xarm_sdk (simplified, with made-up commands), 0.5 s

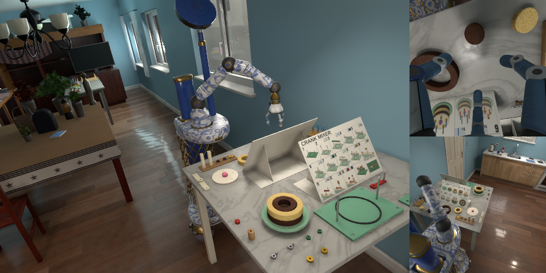R 391 401 132, 0 0 -100, 71 70 0, 84, tips 0 -54 147, 41 24 147, -42 24 146. Base. Camera 1738 -657 876, -85 33 -41, 43 89 -16
arm.set_servo_cartesian([391.0, 401.4, 131.6, 179.9, 0.1, 134.7])
arm.set_gripper_position(503)
arm.move_thumb(0.0, -53.9, 146.9)
arm.move_index(41.3, 23.9, 146.7)
arm.move_middle(-42.0, 24.5, 146.5)
base.move(0.0, 0.0, 0.0)

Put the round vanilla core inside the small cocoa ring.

arm.set_servo_cartesian([355.0, 506.8, 92.6, 179.6, -0.3, 140.8])
arm.set_gripper_position(500)
arm.move_thumb(0.0, -50.0, 146.9)
arm.move_index(43.5, 24.5, 146.6)
arm.move_middle(-43.5, 24.8, 146.4)
base.move(0.0, 0.2, 0.0)
